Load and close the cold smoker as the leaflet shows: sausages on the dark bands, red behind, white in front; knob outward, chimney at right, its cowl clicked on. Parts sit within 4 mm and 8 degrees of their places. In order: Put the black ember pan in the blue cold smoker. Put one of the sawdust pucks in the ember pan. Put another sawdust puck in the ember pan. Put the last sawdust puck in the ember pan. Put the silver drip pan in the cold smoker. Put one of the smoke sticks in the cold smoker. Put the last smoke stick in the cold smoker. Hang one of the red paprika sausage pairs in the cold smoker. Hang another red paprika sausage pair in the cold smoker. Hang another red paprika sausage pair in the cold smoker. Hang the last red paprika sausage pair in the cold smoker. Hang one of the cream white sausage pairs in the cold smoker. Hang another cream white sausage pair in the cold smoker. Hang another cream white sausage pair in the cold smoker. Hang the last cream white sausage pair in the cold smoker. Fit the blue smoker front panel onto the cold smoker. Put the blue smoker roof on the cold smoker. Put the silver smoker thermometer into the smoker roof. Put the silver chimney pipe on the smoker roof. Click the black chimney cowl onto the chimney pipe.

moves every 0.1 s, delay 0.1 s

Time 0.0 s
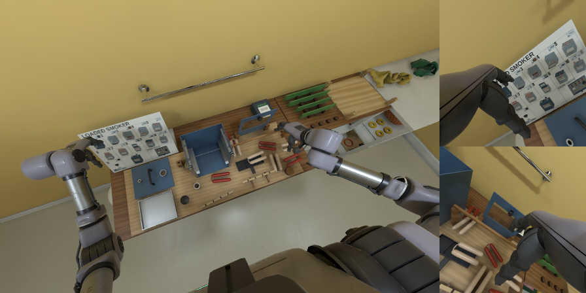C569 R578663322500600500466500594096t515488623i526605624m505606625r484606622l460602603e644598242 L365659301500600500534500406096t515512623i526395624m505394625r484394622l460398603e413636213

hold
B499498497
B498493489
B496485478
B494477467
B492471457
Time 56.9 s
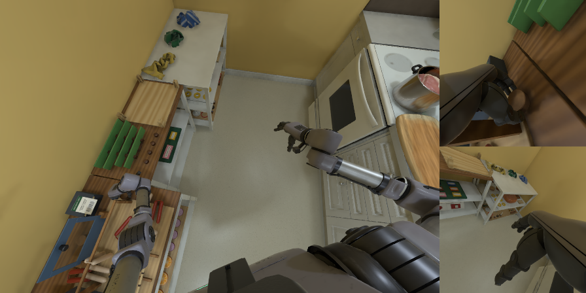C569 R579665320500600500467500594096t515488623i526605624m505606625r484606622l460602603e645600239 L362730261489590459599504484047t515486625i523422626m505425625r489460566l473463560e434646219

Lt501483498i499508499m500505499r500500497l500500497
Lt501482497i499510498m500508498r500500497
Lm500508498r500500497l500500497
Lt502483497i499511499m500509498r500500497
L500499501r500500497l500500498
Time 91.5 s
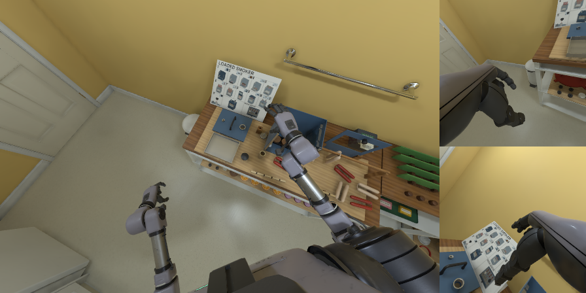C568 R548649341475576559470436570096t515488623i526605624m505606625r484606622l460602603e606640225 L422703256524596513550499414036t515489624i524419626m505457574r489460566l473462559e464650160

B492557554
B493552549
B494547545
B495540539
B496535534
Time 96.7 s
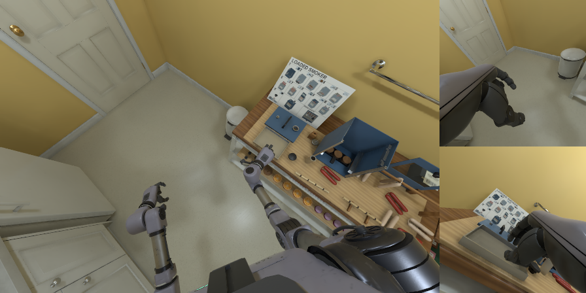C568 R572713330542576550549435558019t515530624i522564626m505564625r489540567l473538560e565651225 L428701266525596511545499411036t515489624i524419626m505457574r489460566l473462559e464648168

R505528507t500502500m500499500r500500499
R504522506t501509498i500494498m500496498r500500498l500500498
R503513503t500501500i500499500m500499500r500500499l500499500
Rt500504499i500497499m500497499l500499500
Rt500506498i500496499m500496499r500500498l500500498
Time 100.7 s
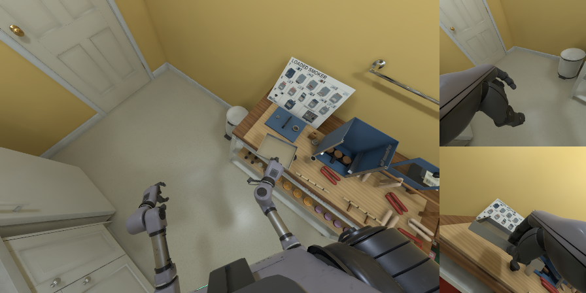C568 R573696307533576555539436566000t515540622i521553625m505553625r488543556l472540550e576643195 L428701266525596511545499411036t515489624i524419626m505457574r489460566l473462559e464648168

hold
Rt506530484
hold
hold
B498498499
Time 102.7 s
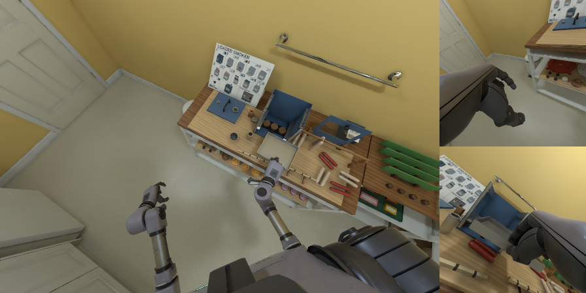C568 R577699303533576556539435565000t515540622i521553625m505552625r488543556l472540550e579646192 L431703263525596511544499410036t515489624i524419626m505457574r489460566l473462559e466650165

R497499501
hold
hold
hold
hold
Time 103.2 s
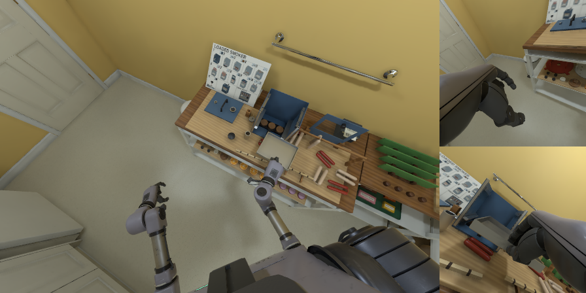C568 R569692307533576556539435566000t515539622i521553625m505552625r488543556l472540550e573640195 L424697266525596511545499411036t515489624i524419626m505457574r489460566l473462559e461644167

hold
hold
R492504504501497500500
R483508509500493500500
R476510512500491499500
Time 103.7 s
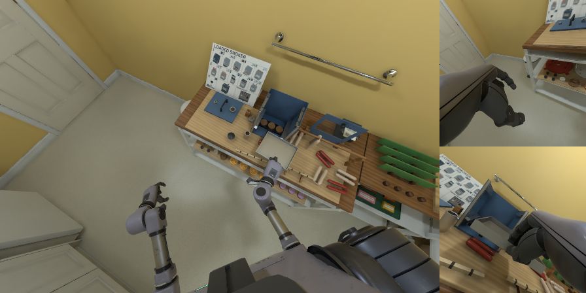C569 R567694308531576557537435567000t516539622i521553625m505552625r488543556l472540550e572640195 L424697266525596511545499411036t515489624i524419626m505457574r489460566l473462559e461644167

R475511512501490499500
R480509509501492500500
R487507507500494500500
R493503504
R498500501
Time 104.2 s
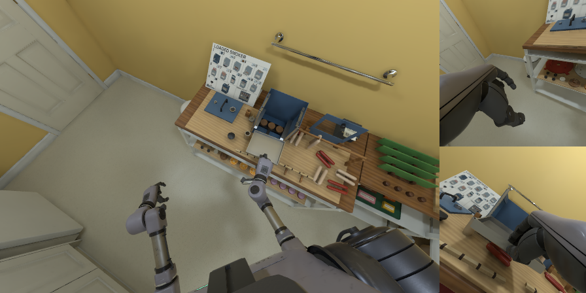C569 R557699313523576560527435571000t516539622i521553625m505552625r488543556l472540550e569642201 L424697266525596511545499411036t515489624i524419626m505457574r489460566l473462559e461644167

hold
hold
hold
hold
Ri498479489m500484490
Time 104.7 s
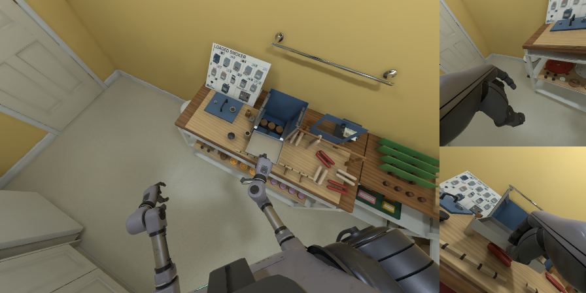C569 R556699313523576560527435571000t516539622i521553625m505552625r488543556l472540550e569642201 L424697266525596511545499411036t515489624i524419626m505457574r489460566l473462559e461644167

hold
hold
hold
R500499500501500500500
R499499500
hold
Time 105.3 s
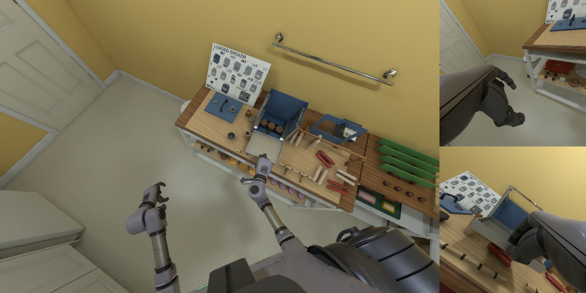C569 R556699313523576561527435571000t516539622i521553625m505552625r488543556l472540550e569642201 L424697266525596511545499411036t515489624i524419626m505457574r489460566l473462559e461644167

hold
hold
R503502505500498500500
R506505511500497500500
R508505514501497500500
R507505513501497500500
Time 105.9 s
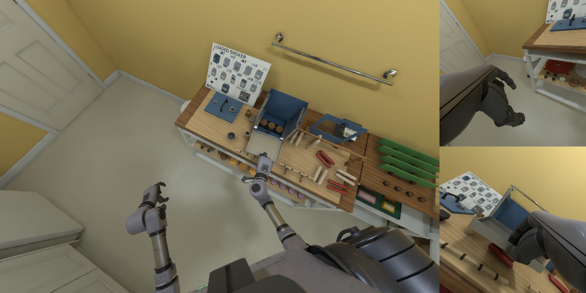C569 R558701317521576561525436572000t516539622i521553625m505552625r488543556l472540550e572643204 L424697266525596511545499411036t515489624i524419626m505457574r489460566l473462559e461644167

R507506508500497500500
R507506505
R507504502
R506504500
R505503500
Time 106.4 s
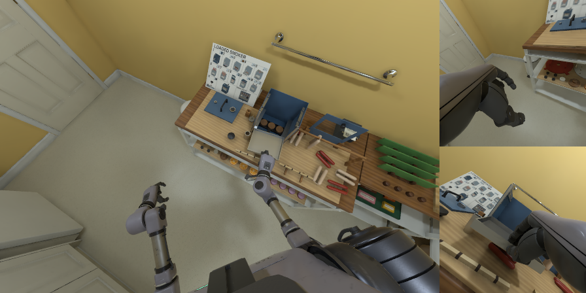C568 R561704319519577561523436573000t516539622i521553625m505552625r488543556l472540550e576643208 L424697266525596511545499411036t515489624i524419626m505457574r489460566l473462559e461644167

R503502502501501500500
R501501504501503500500
R498500505500504500500
R496499506500505500500
R496499507501505500500
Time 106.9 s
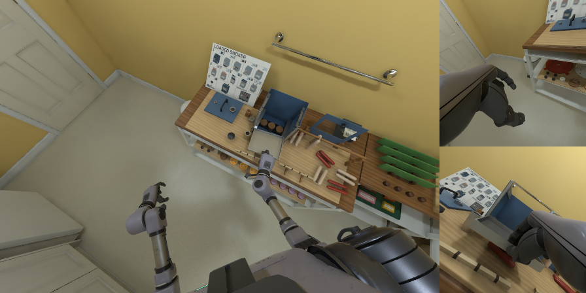C569 R562705321521577560527436572000t515539622i521553625m505552625r488543556l472540550e573644210 L424697266525596511545499411036t515489624i524419626m505457574r489460566l473462559e461644167

R497499507501505499500
R497499508500504499500
R497499510500503500500
R499499512501503500500
R500499513
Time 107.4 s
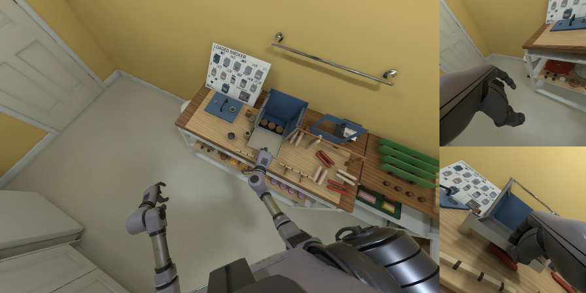C569 R560705325525577558532437571000t515539622i521553625m505552625r488543556l472540550e569646214 L424697266525596511545499411036t515489624i524419626m505457574r489460566l473462559e461644167

R500499512501502499500
R500499507
hold
hold
hold
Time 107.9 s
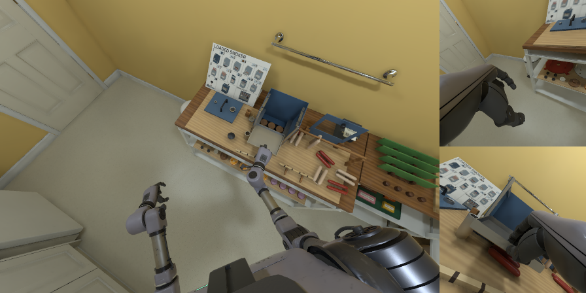C568 R560705329527577558533436569000t515539622i521553625m505552625r488543556l472540550e567646218 L424697266525596511545499411036t515489624i524419626m505457574r489460566l473462559e461644167

R506499511
R512499522
R516498529
R516498529
R515499529
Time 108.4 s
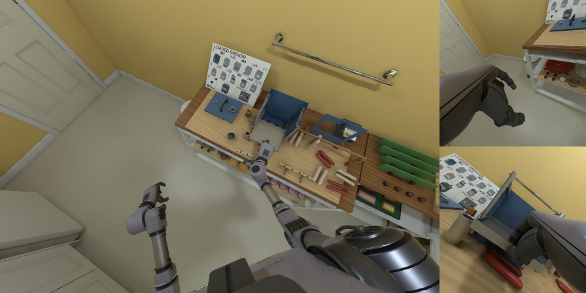C568 R566705340527577558533436569000t515539622i521553625m505552625r488543556l472540550e570647228 L424697266525596511545499411036t515489624i524419626m505457574r489460566l473462559e461644167

R516499531
R516499530
R516499529
R514499525
R510499520
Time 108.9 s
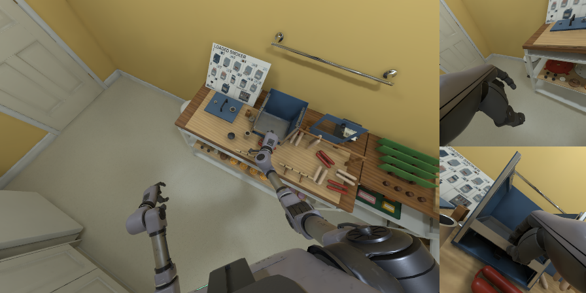C569 R574705354527577558533436569000t515539622i521553625m505552625r488543556l472540550e573645240 L424697266525596511545499411036t515489624i524419626m505457574r489460566l473462559e461644167

R506500512
R504501507t505529485
R502500504
hold
hold
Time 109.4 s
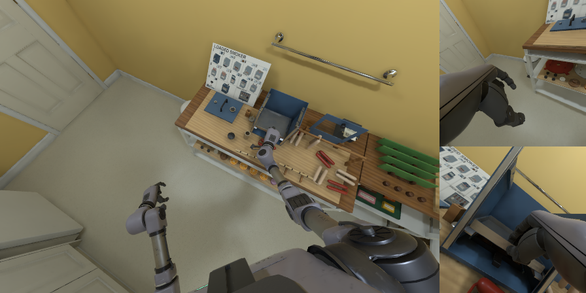C569 R577706359527577558533436569000t515539622i521553625m505552625r488543556l472540550e573644247 L424697266525596511545499411036t515489624i524419626m505457574r489460566l473462559e461644167

hold
R500500500500500500500t503516494i499489496m500492496
Rt500501500i500499500m500499500
Rt500499500i500500499m500501500
Ri500500499
